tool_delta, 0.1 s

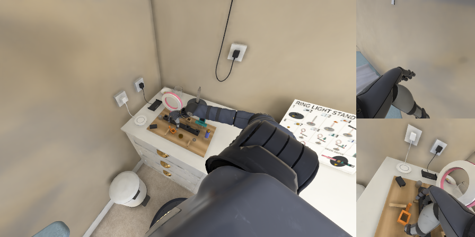R -35 636 491, -16 98 -14, -65 0 76, 48, tips 15 4 124, 15 91 126, 6 44 74, -10 40 66, -22 39 60. L -625 277 -131, -35 61 70, 89 0 45, 96, tips 15 12 123, 21 -106 124, 4 -106 125, -13 -107 122, -28 -104 102. Base. Head -42 49. Camera 706, 0 76 65, 100 0 0

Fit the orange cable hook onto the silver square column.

R500500522499499499494t500506500i500496500m500500499r501500500l501500499 L500500500t500500500 B500500500
